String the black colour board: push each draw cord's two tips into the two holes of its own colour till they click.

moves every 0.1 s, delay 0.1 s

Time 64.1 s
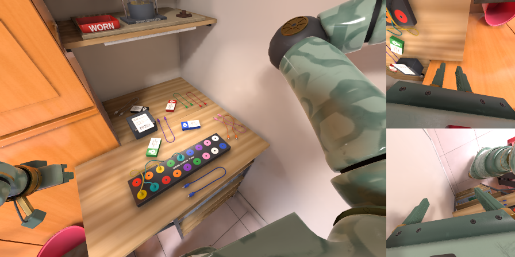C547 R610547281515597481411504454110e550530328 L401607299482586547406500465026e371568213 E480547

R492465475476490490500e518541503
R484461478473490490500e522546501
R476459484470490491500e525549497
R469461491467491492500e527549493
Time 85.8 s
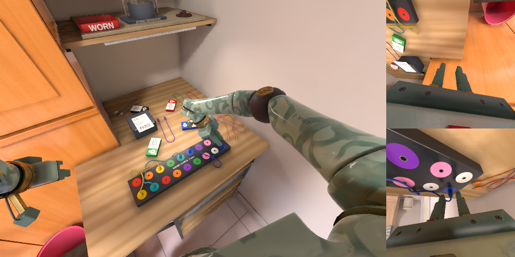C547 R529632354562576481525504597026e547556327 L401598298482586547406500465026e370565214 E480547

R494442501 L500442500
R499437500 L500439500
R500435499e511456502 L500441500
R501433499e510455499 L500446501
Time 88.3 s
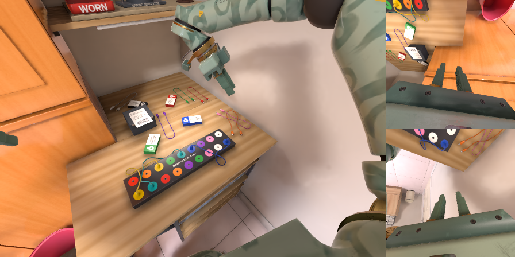C547 R529565350562576480525505597026e552504319 L403559294483587546406500465026e366539219 E480547

R501518500e501515504 L500518499e497516502
R500520500e501516504 L500520500e497517502
R500523499e502519506 L500523500e497520503
R500521500e502518505 L500521500e497520503
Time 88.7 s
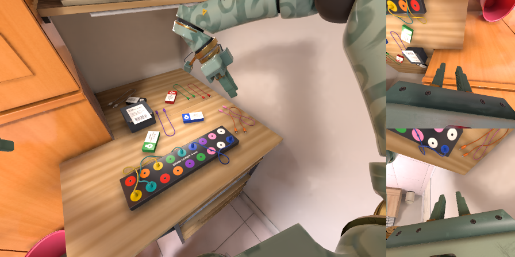C547 R531565346562576480525505597026e554502318 L404559290483587546406500465026e366538216 E480547

R500521499e502517505 L500521500e497520503
R500520499e502517505 L500520499e497519504
R500522499e502518506 L500521499e497520504
R500521500e502517506 L501521500e497519503
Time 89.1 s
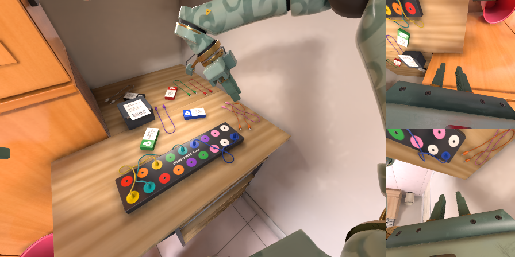C547 R532565342562576480525505597026e556500315 L406559285483587546406500465026e367537212 E480547

R501517500e502515505 L501517499e497517503
R501517499e502515504 L500517499e497517503
R500520498e502517505 L500520499e496519503
R500521499e502517505 L500520499e496520504
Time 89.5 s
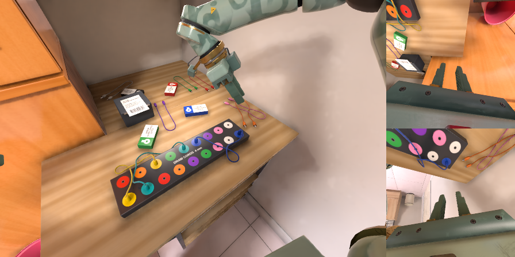C547 R534564337562576480525505597026e559498313 L408558281483587546406500465026e367536209 E480547

R500516499e502514503 L501516499e497519505
R501509499501500500500e502509501 L501510498e498513504
R501504498e501503499 L501504498501500500500
Re500500499
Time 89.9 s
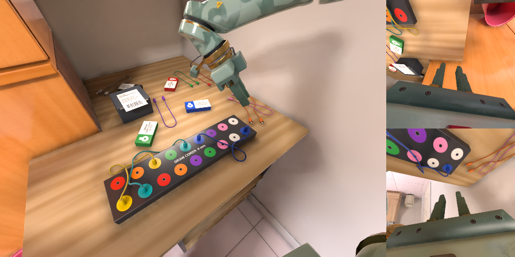C547 R536561332562576481525504597026e561493309 L410555276483587547406500465026e367533206 E480547

R500499499
hold
hold
R498501501500500501507
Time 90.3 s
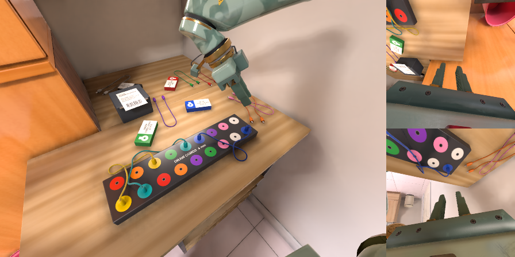C547 R536561332562576481525504597026e561493309 L410555276483587547406501465026e367532206 E480547

R489501508501501502500e494508506 L500500499
R478503516501502504500e486514510
R470505522503503509500
R466505525505505515500
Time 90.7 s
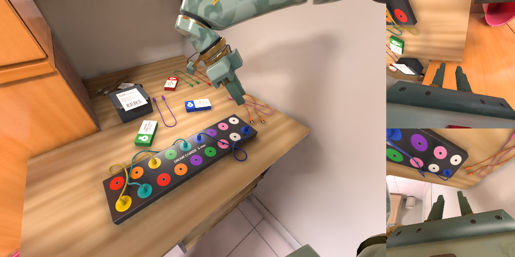C547 R529562337558579481527504596033e557498312 L410555276483587547406501465026e367533206 E480547

R461505530508507521500
R455506534510508524500
R451508537511509525500
R449508538512509526500
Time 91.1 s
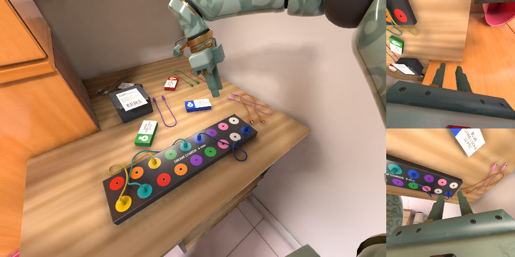C547 R512565350530594486536503593033e554506317 L410555276483587547406501465026e367533206 E480547

R449507537513509526500
R449506537514509526500
R449508537516509525500
R449509538517509525500
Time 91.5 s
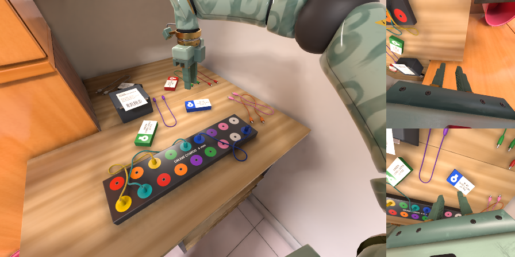C547 R490568365494600501548502588033e551516320 L410555276483587547406501465026e367533206 E480547

R450512536517509524500
R454515533516509522500
R462520527514507519500
R470524520512505516500
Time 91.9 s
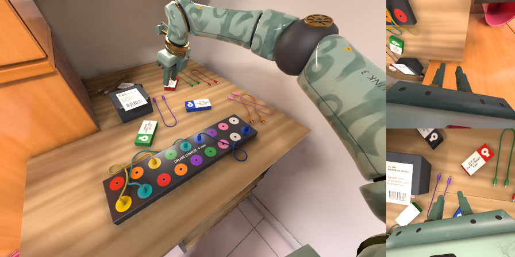C547 R471574380466591525559500581033e548528322 L410556276483587547406501465026e368533206 E480547

R481526512509504511500
R490526506506502507500
R496521502
R499516500
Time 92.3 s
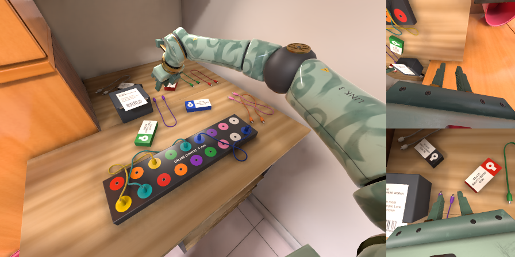C547 R464586384455582536563500578033e548537323 L410556276483587547406501465026e368533205 E480547

R500508499
hold
hold
hold
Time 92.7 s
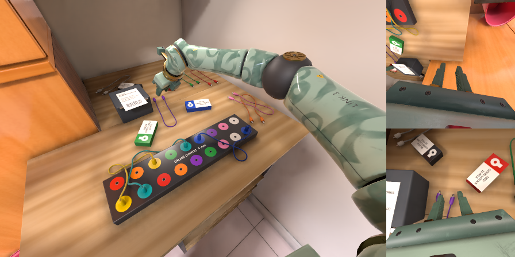C547 R464589384455582536563500578033e548538323 L410556276483587547406501465026e368533205 E480547

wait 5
R501505499500502500500
R500512499500503500500
R500514499
R500511500
R501508500
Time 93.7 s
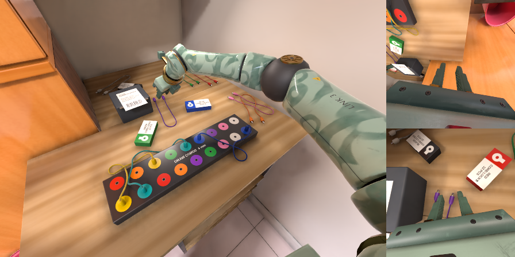C547 R464593384456582537565500576033e548540323 L410556276483587547406501465026e368533205 E480547

R500506499
hold
hold
hold
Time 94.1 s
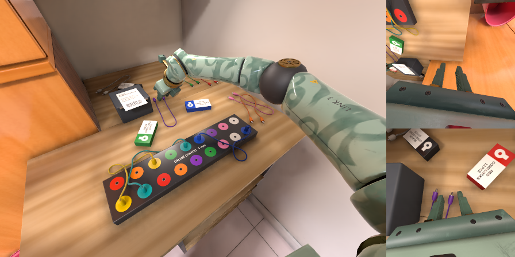C547 R464595384456582537565500576032e548541323 L410556276483587547406501465026e367533206 E480547

R500501499500500499468
hold
hold
hold
hold
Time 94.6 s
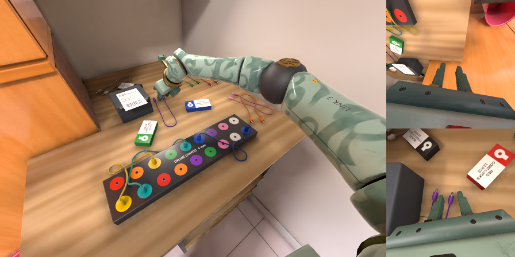C547 R464595384456582537565500576011e547541323 L410556276483587547406501465026e367533206 E480547

hold
hold
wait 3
R503491501500501500500
R506481502500502500500
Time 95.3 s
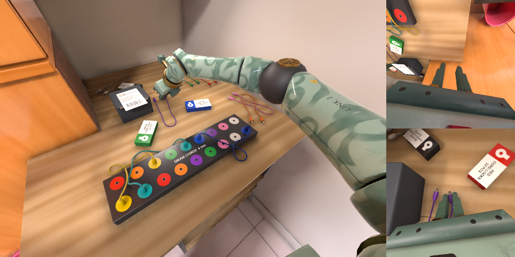C547 R464595384457582537565500576011e548541323 L410556276483587547406501465026e367533206 E480547

R511468502500506500500
R518462502500511500500
R530461504500515501500
R541464507500518501500
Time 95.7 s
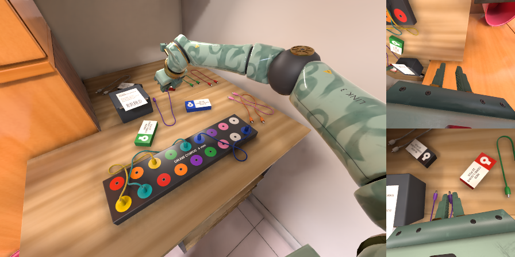C547 R470582385461582542573500568011e554532324 L410556276483587547406501465026e368533206 E480547

R551473509500519501500
R556483510500519500500
R559494511500519500500
R559501511500520500500
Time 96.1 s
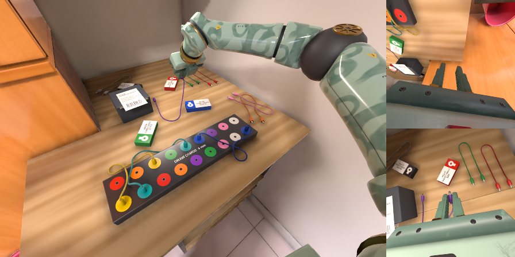C547 R491572390473581552589500546011e569526322 L410556276483587547406501465026e367533205 E480547

R555511510500519500500
R549519509500518500500
R535527506500515500500
R522531503501512500500
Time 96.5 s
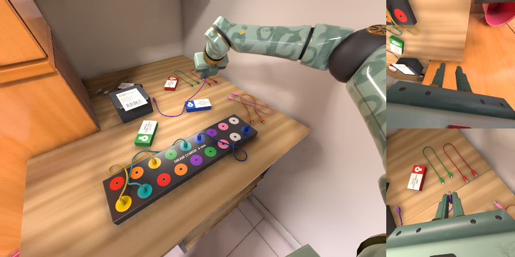C547 R513578394488581557598501520011e579529321 L410556276483587547406501465026e367533205 E480547

R511530501501508500500
R504527500500504500500
R501521500
R500515500
